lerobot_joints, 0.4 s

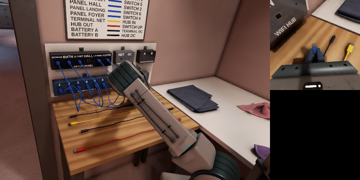R joints 27 59 -56 94 40 15 19, 269 -644 16, -21 -68 -71, -96 29 0, 14. Torso joints 404. Base. Camera 303 333 555, 2 -89 -45, -99 -8 11
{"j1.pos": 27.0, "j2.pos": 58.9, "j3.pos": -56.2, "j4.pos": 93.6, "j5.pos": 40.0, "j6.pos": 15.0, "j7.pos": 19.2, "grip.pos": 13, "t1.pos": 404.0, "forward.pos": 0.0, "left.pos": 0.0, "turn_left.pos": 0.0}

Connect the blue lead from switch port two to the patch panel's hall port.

{"j1.pos": 26.2, "j2.pos": 57.6, "j3.pos": -56.8, "j4.pos": 95.0, "j5.pos": 39.5, "j6.pos": 15.2, "j7.pos": 19.0, "grip.pos": 0, "t1.pos": 403.8, "forward.pos": 0.2, "left.pos": 0.0, "turn_left.pos": 0.0}
